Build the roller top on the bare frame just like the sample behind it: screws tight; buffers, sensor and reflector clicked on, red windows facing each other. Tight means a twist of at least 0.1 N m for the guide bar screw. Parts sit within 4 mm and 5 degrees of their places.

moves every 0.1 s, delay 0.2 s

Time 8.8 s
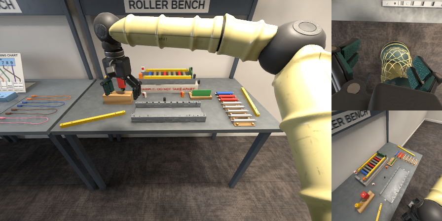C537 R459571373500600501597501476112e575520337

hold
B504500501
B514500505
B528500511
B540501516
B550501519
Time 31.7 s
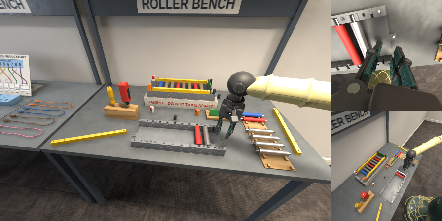C537 R571610361500600500581500442029e665545289

R543500489500529499500
R543499489499529499500e518508464
R544500489499529499500e517511464
R544501489500529499500
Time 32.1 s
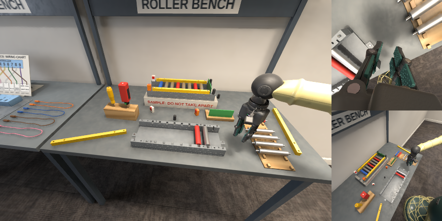C537 R591610356500600501549501413029e674547273

R543501489500529499500
R544502489500527499500
R546504489500522499500
R539509490500515500500
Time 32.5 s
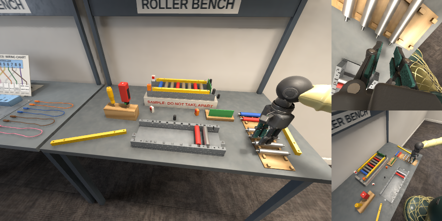C537 R610611351500600500508501400029e681551257

R524513494500507500500
R510512498
hold
R499500499
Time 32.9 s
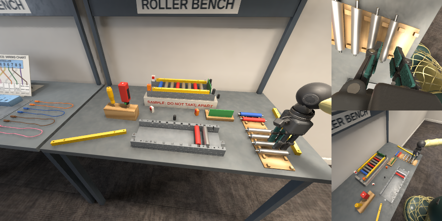C537 R624615348499600501489501401029e685556244

hold
R499500500
hold
hold
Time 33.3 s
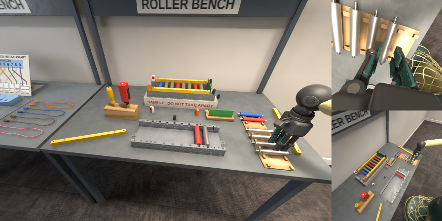C537 R624616348500600501489501401029e685557244

hold
R498499501
hold
R499500500
hold
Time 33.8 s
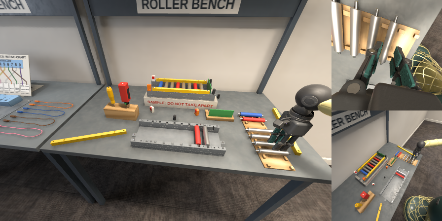C537 R624616348500600501489501401029e685557244

R500501499500500500504
R501507500
R502515499
R503519499499500500500
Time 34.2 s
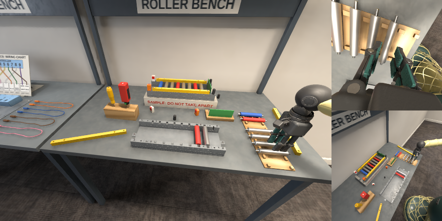C537 R624616348500600501489501401033e685557244

R502519499e501509502
R500517499
R499514499
R500507500
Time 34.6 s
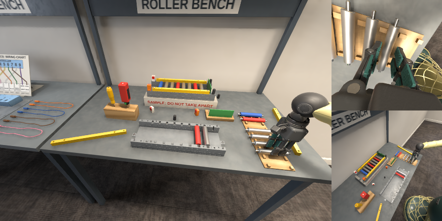C537 R625625348500600499489499401033e686560244

hold
hold
hold
hold
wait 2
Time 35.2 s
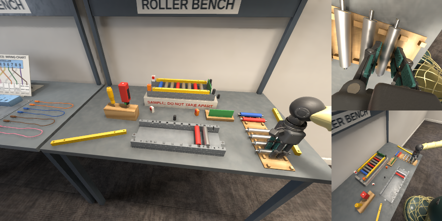C537 R626628348500600500489500401033e686561244

R500499499
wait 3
R499500500500500499467
hold
R499499500500500500500
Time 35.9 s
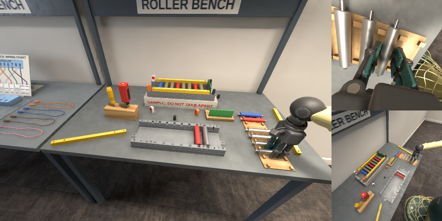C537 R626627347500600500489500401033e686561244

hold
R499493500
R498480501
R488470503500497500500
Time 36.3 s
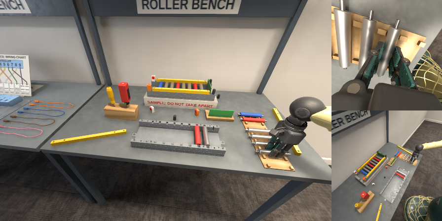C537 R626627347500600500489500401023e686561244

R471465507500491500500
R456470511500483500500
R450479513500476500500e487483539
R448489513500472500500
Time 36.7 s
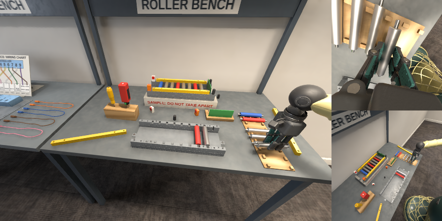C537 R617615349500600500498500400023e684556248

R447495513500470501500
R446497513500470501500
R446498513500470501500
R446499512500470501500e477494545
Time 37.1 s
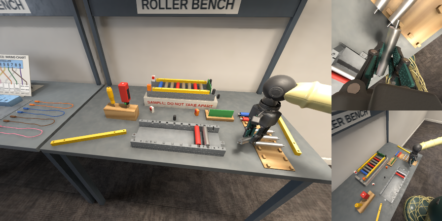C537 R595611355501600500539500408023e678549265

R447500512500471501500e475496545
R447501513500471501500e474496544
R446500514500470501500e471495544
R446500513500470501500e469497543
